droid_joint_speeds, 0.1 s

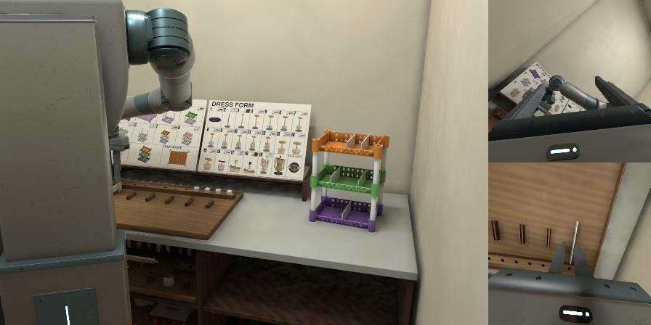R joints 64 11 -86 60 -111 77 80, 686 -59 75, -1 0 -100, 49 87 -1, 20. L joints -9 21 -24 121 -17 9 91, 525 69 347, 75 -56 37, -57 -25 78, 128. Torso joints 832. Base. Camera -1023 -166 624, 93 -22 -28, -23 -97 0

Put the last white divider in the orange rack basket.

[0.00, -0.06, 0.00, -0.10, 0.00, -0.02, -0.04, 0.84, 0.00, 0.00, 0.00, 0.00, 0.00, 0.00, 0.00, 0.00, 0.000, 0.000, 0.000, 0.00]
